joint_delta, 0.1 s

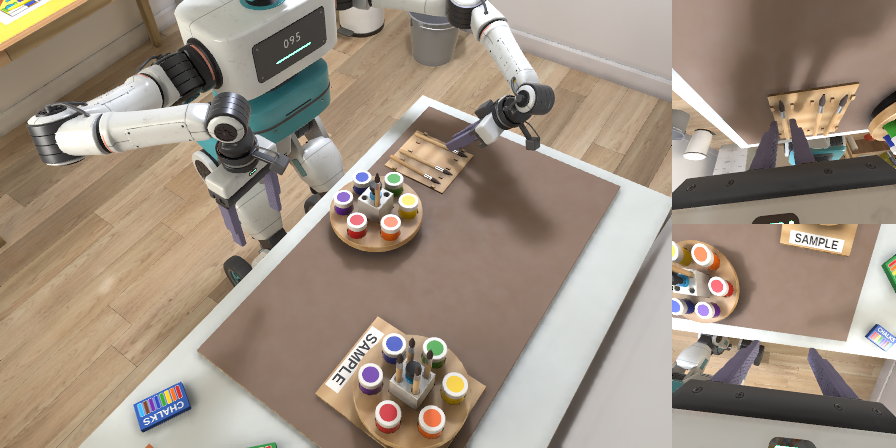R joints 136 64 -117 111 -67 98 -145, 390 -320 961, 0 0 -100, 14 -99 0, 90. L joints 90 29 -102 57 -60 110 -141, 446 228 813, -61 -9 -79, 15 -99 0, 21. Torso joints 245. Base. Camera 1003 -636 1790, -47 39 -79, 70 72 -6

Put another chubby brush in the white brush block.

L488495499491494491493500 B500500500
